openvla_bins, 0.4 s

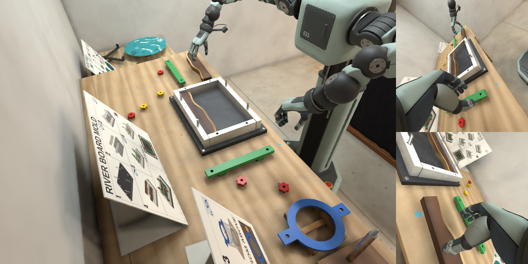R 12 -380 1250, 2 73 68, -72 48 -50, 73, tips 12 -3 104, 18 82 106, 4 82 105, -11 82 102. L 275 -25 739, 6 71 70, 68 48 -55, 26, tips 13 -20 105, 18 -58 106, 4 -58 106, -11 -59 102. Base. Camera 681, -7 -72 -69

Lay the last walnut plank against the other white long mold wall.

112 117 152 131 173 159 229 128 128 128 128 128 128 128 128 128 128 128 128 128 128 128 128 128 128 80 128 128 128 128 128 128 128 128 128 128 128 128 128 128 128
